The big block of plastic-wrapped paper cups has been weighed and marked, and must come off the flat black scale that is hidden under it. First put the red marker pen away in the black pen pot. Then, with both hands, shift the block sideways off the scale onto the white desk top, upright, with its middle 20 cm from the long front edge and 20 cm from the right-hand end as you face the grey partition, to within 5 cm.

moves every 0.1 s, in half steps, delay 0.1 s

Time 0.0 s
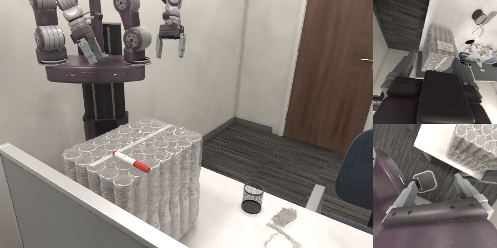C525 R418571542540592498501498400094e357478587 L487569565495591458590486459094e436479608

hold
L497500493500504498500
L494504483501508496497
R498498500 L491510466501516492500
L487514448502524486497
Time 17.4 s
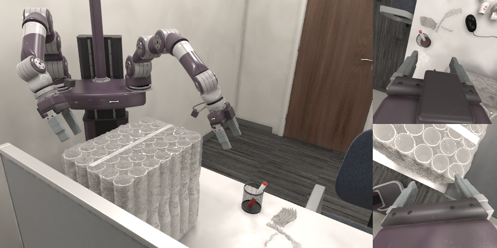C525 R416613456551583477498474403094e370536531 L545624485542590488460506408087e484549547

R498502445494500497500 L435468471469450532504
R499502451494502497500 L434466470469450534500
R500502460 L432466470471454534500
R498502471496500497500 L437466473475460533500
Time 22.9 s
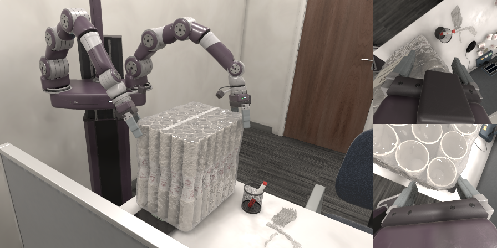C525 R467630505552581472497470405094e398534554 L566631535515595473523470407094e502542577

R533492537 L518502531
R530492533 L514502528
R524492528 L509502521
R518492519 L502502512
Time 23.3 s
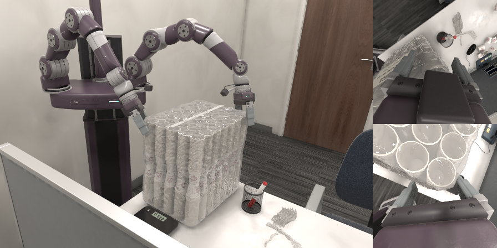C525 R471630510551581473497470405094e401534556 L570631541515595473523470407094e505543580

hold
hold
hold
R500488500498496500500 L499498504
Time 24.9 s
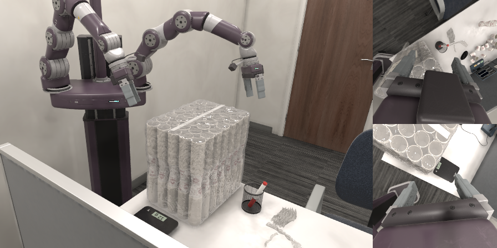C525 R458602510539589478502475403094e386520563 L578603547524595480524474407094e501535583

hold
hold
hold
hold
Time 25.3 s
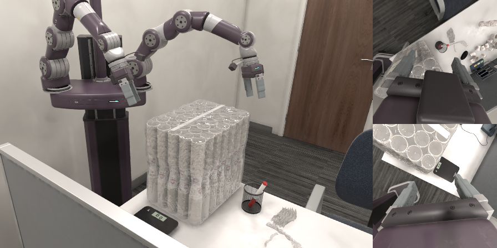C525 R458602510539589478502475403094e386519563 L578603547524595480524474407094e501535583

hold
hold
hold
hold
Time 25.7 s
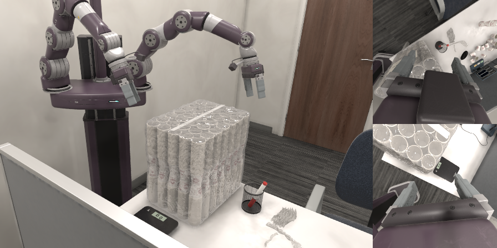C525 R458602510539589478502475403094e386519563 L578603547524595480524474407094e501535583

done
